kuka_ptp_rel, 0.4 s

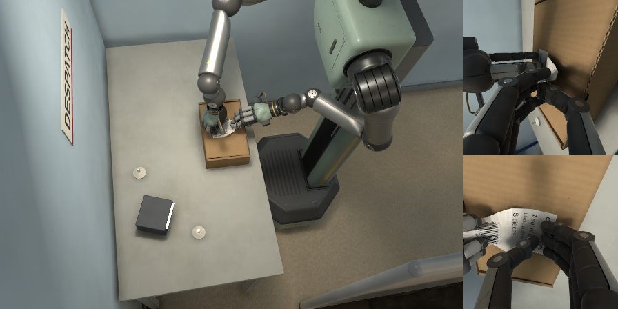R joints 70 6 -105 76 -71 -13 145, 456 1 877, -5 -2 -100, 96 26 -6, 3, tips 0 -11 145, 23 9 146, 0 9 146, -23 9 146. L joints -26 3 -53 101 53 -7 -5, 373 4 902, 89 -1 -45, -45 1 -89, 0, tips 0 5 144, 23 5 143, 0 -7 148, -23 4 144. Torso joints 908. Base. Camera 614 762 2304, -13 -40 -91, -98 16 7

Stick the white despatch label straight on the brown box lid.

R: PTP_REL {A1 -0.06, A2 -0.04, A3 -0.03, A4 -0.25, A5 0.09, A6 0.05, A7 -0.21}
R: GRIP(4.2)
R: SET_index({index_x 0.0, index_y 1.0, index_z 1.0})
R: SET_middle({middle_x 0.0, middle_y 0.4, middle_z 1.1})
